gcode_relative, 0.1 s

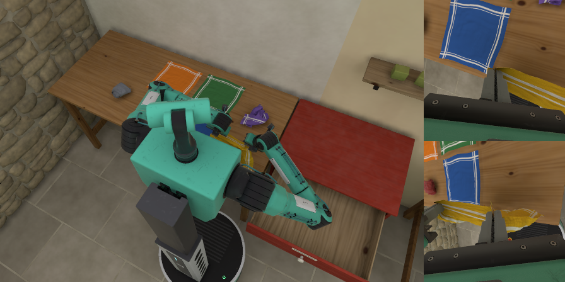R 426 -83 1057, 23 51 -83, 15 -86 -48, 2. L 427 96 1054, 27 32 -91, 10 -95 -30, 2. Base. Camera -332 -339 2385, 44 27 -85, 47 -88 -4

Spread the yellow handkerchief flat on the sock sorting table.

T1 G91 G1 X-10.8 Y1.7 Z10.1 A0.6 B-0.7 C0.1 S0.0
T2 G91 G1 X-11.2 Y1.3 Z9.5 A1.2 B-0.6 C-0.1 S1.3
